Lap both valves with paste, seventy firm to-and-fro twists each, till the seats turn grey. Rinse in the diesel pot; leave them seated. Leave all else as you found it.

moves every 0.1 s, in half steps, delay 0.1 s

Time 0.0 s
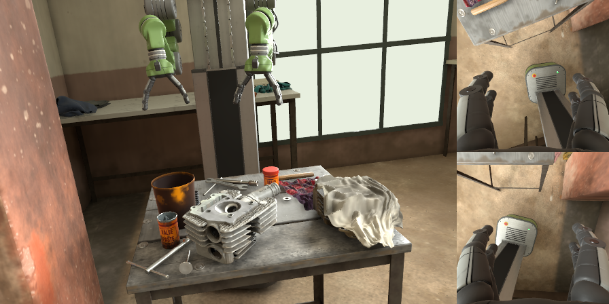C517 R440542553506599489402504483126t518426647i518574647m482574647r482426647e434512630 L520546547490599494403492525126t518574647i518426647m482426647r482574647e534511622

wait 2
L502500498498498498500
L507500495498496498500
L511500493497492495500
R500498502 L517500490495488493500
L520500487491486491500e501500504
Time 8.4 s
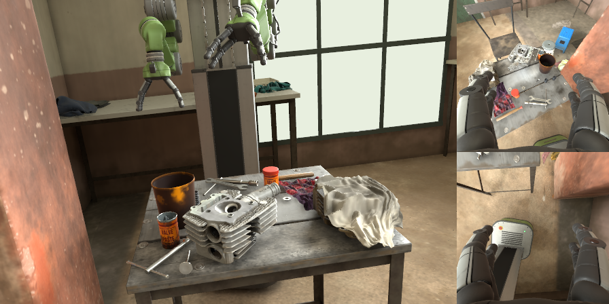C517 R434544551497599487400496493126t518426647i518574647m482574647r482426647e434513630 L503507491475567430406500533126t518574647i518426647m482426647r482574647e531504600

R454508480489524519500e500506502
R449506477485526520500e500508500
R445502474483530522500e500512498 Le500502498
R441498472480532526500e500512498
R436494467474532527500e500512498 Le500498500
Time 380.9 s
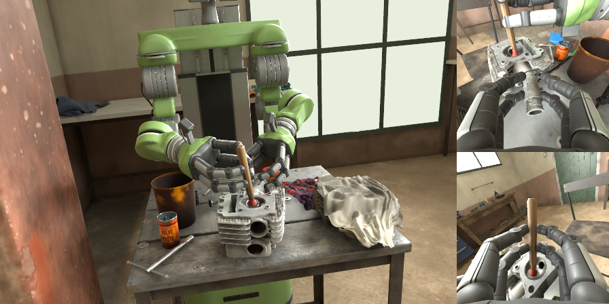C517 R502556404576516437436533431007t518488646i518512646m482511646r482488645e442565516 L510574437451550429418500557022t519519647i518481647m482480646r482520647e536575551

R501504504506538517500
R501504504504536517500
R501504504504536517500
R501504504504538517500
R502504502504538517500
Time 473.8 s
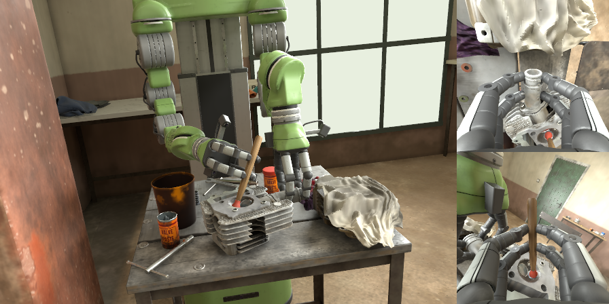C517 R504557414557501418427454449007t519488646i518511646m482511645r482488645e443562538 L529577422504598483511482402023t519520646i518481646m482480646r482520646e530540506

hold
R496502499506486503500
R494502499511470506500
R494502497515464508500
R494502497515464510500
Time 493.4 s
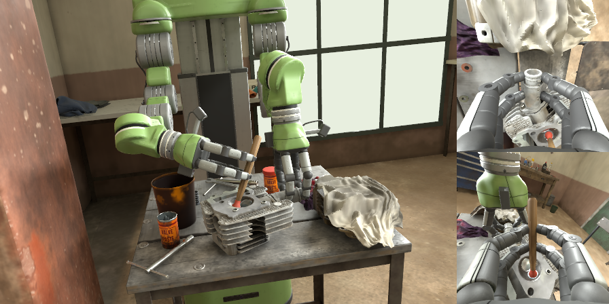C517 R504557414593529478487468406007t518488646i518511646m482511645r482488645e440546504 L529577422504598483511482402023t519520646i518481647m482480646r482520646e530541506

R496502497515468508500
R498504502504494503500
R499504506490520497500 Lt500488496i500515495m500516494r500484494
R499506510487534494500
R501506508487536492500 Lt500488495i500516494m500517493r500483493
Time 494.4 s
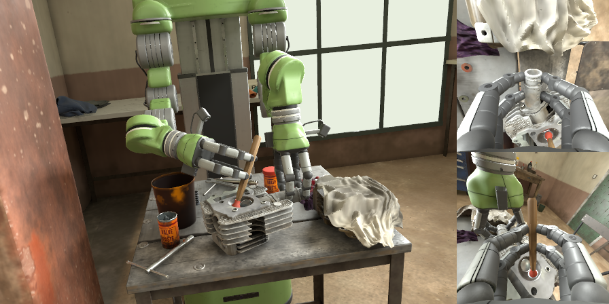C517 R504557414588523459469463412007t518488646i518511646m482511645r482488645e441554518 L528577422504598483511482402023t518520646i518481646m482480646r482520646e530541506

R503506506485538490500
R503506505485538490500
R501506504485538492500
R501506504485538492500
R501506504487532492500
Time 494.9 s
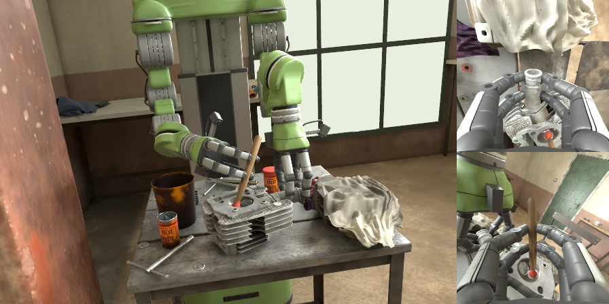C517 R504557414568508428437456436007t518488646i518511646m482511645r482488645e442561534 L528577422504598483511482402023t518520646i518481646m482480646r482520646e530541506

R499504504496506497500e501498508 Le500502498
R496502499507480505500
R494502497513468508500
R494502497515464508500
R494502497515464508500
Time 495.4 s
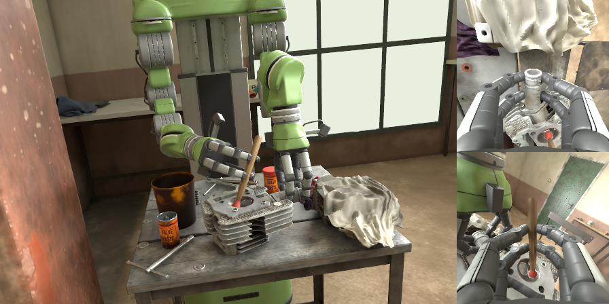C517 R504557414569508428438456435007t518488646i518511646m482511645r482488645e442560534 L529577422504598483511482402023t518520646i518481646m482480646r482520646e530541506

R494502497515464510500
R496502497517462510500
R496502497517462510500
R496502497515464510500
R496502497515464508500
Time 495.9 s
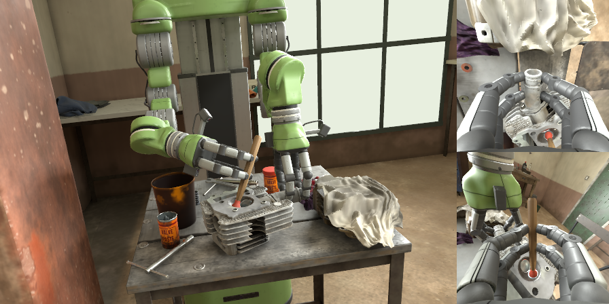C517 R504557414586521454464461415007t518488646i518511646m482511645r482488645e441553517 L529577422504598483511482402023t518520646i518481646m482480646r482520646e530541506

R497502495517464508500
R497502495515464510500
R497502495515464510500
R498502498513468510500
R498504502503492505500
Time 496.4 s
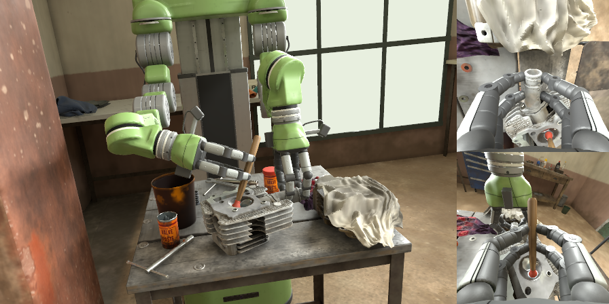C517 R504557413594532492500473404007t518488646i518511646m482511645r482488646e440538496 L528577422504598482511482402023t518520646i518481646m482480646r482520646e530541506

R499504506492520497500
R499506510487534494500
R499506510485536492500
R501506508485536492500
R501506506485538492500 L502500500
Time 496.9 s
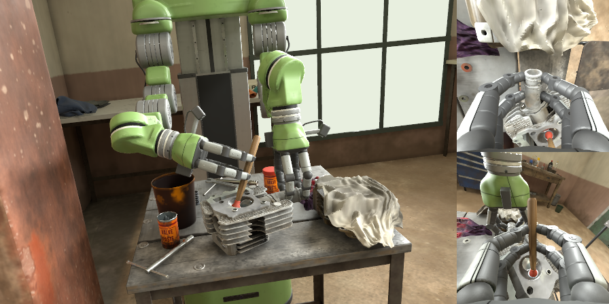C517 R504557414593530480490469405007t518488646i518511646m482511645r482488646e440545505 L528577422504598483511482402023t518520646i518481646m482481646r482520646e530541506

R501506506485538492500
R501506506485536490500
R501506506485536490500
R503506506485536492500
R503506505485538492500
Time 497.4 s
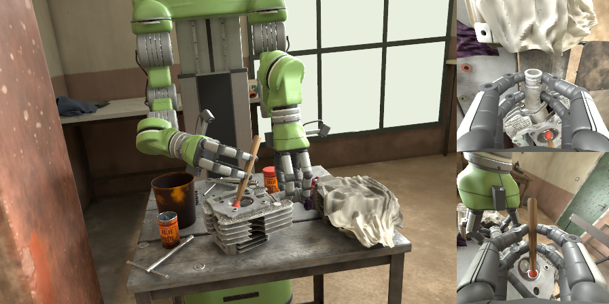C517 R504557414583518447457460419007t518488646i518511646m482511645r482488646e441556525 L529577422504598483511482402023t518520646i518481646m482480646r482520646e530541506

R503506505485538492500
R503506505485538492500
R501506504487534492500
R499506504491522495500
R499504504
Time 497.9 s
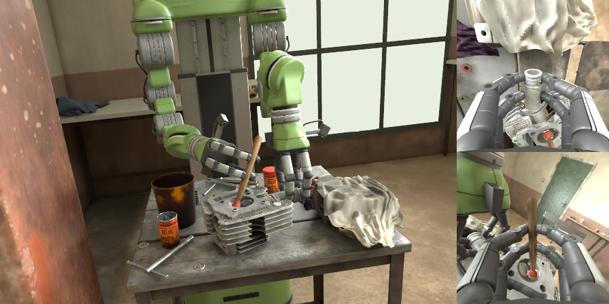C517 R504557414559502419429455446007t518488646i518511646m482511645r482488646e443561538 L529577422504598483511482402023t518520646i518481646m482480646r482520646e530541506

hold
hold
R498502500506486503500r500536478
R496502497513472506500
R494502497515464508500
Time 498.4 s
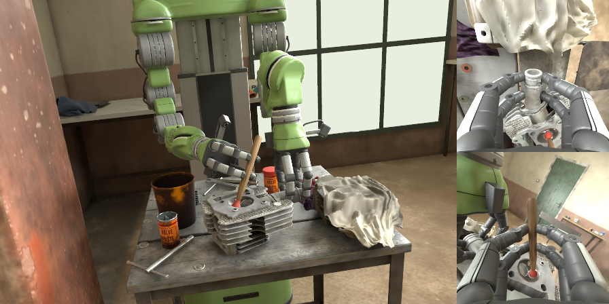C517 R504557414559502420429454446007t518488646i518511646m482511645r482488646e443562538 L529577422504598483511482402023t518520646i518481646m482480646r482520646e530541506

R494502497515464510500
R494502497515464510500
R494502497515462508500
R494502497517462508500
R496502497517464510500
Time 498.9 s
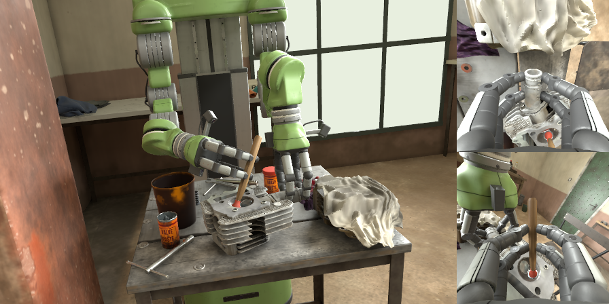C517 R504557414580515441451458423007t518488646i518511646m482511645r482488646e441557524 L529577422504598482511482402023t518520646i518481646m482480646r482520646e530541506

R496502497515464510500
R496502497515464510500
R497502495515462510500
R497502495515462510500
R497502495517464510500
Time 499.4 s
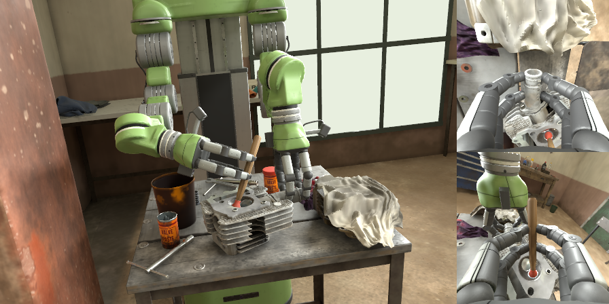C517 R504557414592528474483467407007t518488646i518511646m482511645r482488646e440545505 L529577422504598482511482402023t518520646i518481646m482480646r482520646e530541506

R498502498513470508500
R498504502502494502500e500498482
R499504506492520497500e498554544
R499506510487532494500
R499506508485536492500
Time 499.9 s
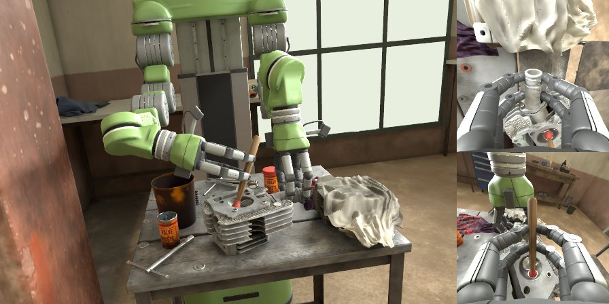C517 R504557413594533491500473404007t518488646i518511646m482511645r482488646e440540497 L529577422504598482511482402022t518520646i518481646m482480646r482520646e530541506

R501506508485536492500
R501506506485536492500
R501506506485538492500
R503506506485538492500
R503506506485536492500
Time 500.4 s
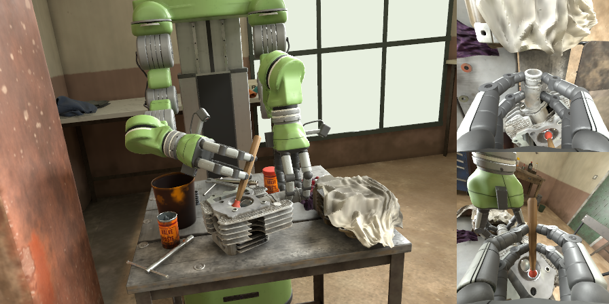C517 R504557414587522456466462414007t518488646i518511646m482511645r482488646e441555517 L529577422504598483511482402022t518520646i518481646m482480646r482520646e530541506

R501506506485536492500
R501506504485538490500
R503506505485538490500
R503506505485538492500
R501506504487532492500
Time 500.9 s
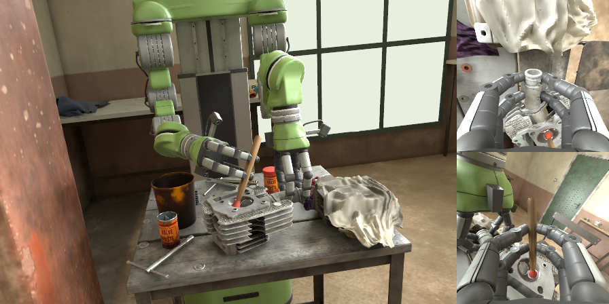C517 R504557414569508428437456436007t518488646i518511646m482511645r482488646e442562534 L529577422504598483511482402022t518520646i518481646m482480646r482520646e530541506

R499504504496506497500
R496502499507480505500
R494502497513468508500
R494502497515464508500
R494502497517464508500
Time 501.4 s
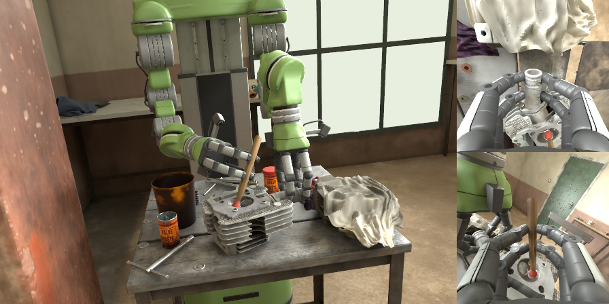C517 R504557414569508428438456435007t518488646i518511646m482511645r482488646e442563533 L529577422504598482511482402022t518520646i518481646m482480646r482520646e530541506

R496502497517464510500
R496502497515464510500
R496502497515462510500
R496502497515462508500
R497502495515464508500
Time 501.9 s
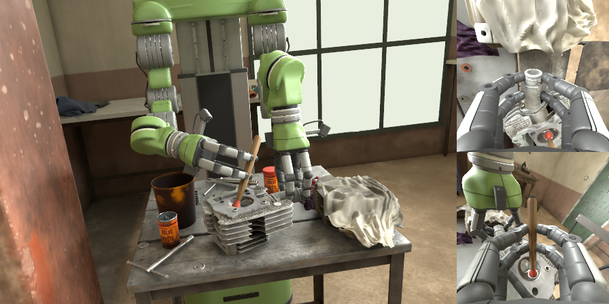C517 R504557414587522457467462414007t518488646i518511646m482511645r482488646e441555517 L529577422504598482511482402022t518520646i518481646m482480646r482520646e530541506

R497502495515464510500m500466479r500536477
R497502495517464510500
R497502495515464510500
R498502498513468510500
R498504502503492505500
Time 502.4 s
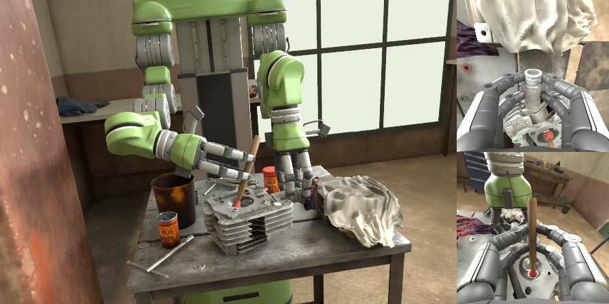C517 R504557413594532491500473404007t518488646i518511646m482511645r482488646e440540496 L529577422504598482511482402022t518520646i518481646m482480646r482520646e530541506

R499504506492520497500
R499506510487534494500
R499506508485536492500
R501506508485536492500
R501506506485536492500
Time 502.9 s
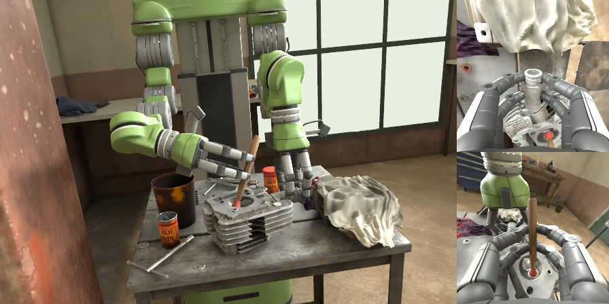C517 R504557414593529477486468406007t518488646i518511646m482511646r482488646e440547505 L529577422504598483511482402022t518520646i518481646m482480646r482520646e530541506

R501506506485536492500
R501506506485538492500
R501506506485538492500
R503506506485538492500
R503506505485536490500
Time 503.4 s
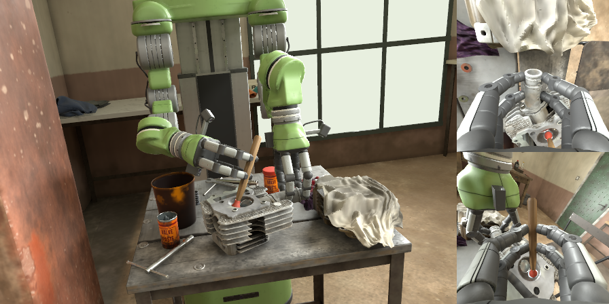C517 R504557414581517444454459421007t518488646i518511646m482511646r482488646e441558525 L529577422504598483511482402022t518520646i518481646m482480646r482520646e530541506

R501506504485536490500
R501506504485538492500
R503506505485536492500
R501506504489522494500
hold
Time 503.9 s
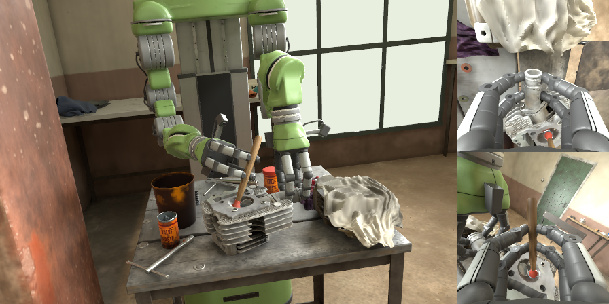C517 R504557414559502419428455447007t518488646i518511646m482511646r482488646e443563538 L529577422504598482511482402022t518520646i518481646m482480646r482520646e530541506

hold
hold
R498502500507486505500
R496502499513472508500
R494502497515466508500
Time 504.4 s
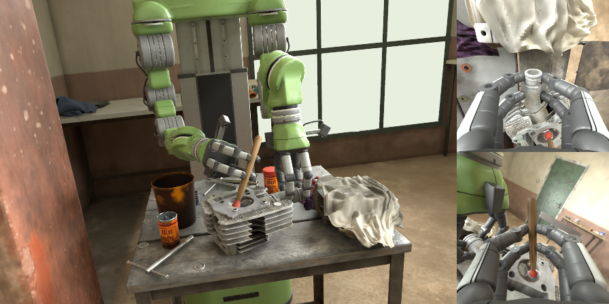C517 R504557414560502420429455446007t518488646i518511646m482511646r482488645e443564537 L529577422504598482511482402022t518520646i518481646m482480646r482520646e530541506

R494502497515464508500
R494502497515462510500
R494502497515462510500
R494502497515464508500
R496502497515464510500
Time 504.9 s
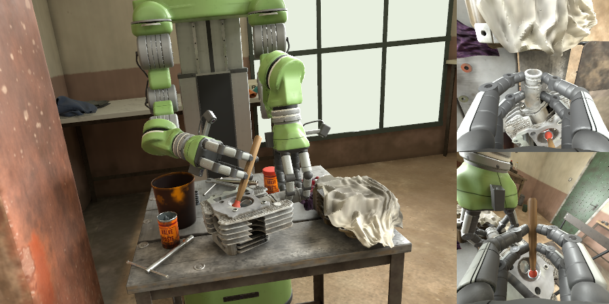C517 R504557414582517445455459421007t518488646i518511646m482511645r482488646e441559524 L529577422504598482511482402022t518520646i518481646m482480646r482520646e530541506

R496502497515462510500
R497502495517464510500
R497502495517464510500
R496502497515462510500
R497502495515462510500
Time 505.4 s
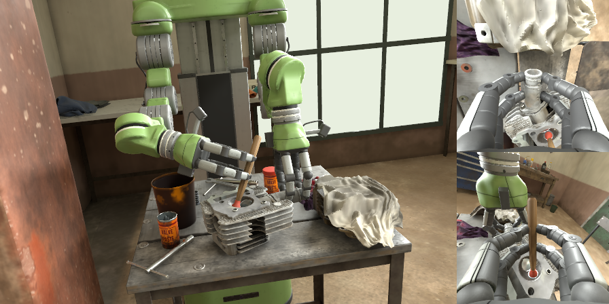C517 R504557414593529477487469406007t518488646i518511646m482511646r482488646e440547504 L529577422504598482511482402022t518520646i518481646m482480646r482520646e530541506

R499502496513468508500
R498504502502494502500
R499504506490522497500
R499506510487534494500
R501506508485536494500
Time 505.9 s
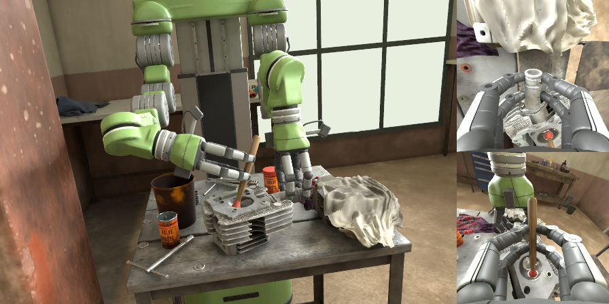C517 R504557413594532490499473404007t518488646i518511646m482511646r482488645e440540497 L529577422504598483511482402022t518520646i518481646m482480646r482520646e530541506

R501506508485536492500
R501506508485536492500
R501506506485536492500
R501506506485536492500
R501506506485538492500
